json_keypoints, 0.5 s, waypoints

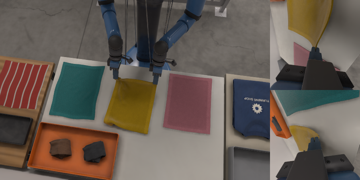R 392 -140 936, 53 0 -85, -85 0 -53, 3. L 394 99 937, 53 0 -84, -84 0 -53, 2. Base. Camera 822 53 2039, -31 -6 -95, -14 99 -1
{"right": {"points": [329.1, -140.9, 1038.5, 401.8, -140.4, 942.4, 382.7, -140.3, 930.6]}, "left": {"points": [329.7, 99.4, 1038.4, 384.4, 99.5, 931.0, 403.4, 99.4, 943.0]}, "base": [0.0, 0.0, 0.000]}

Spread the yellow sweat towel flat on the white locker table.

{"right": {"points": [272.4, -141.3, 990.8, 338.7, -140.5, 890.3, 321.1, -140.4, 880.7]}, "left": {"points": [274.1, 99.4, 992.1, 322.7, 99.6, 882.0, 340.3, 99.5, 891.6]}}
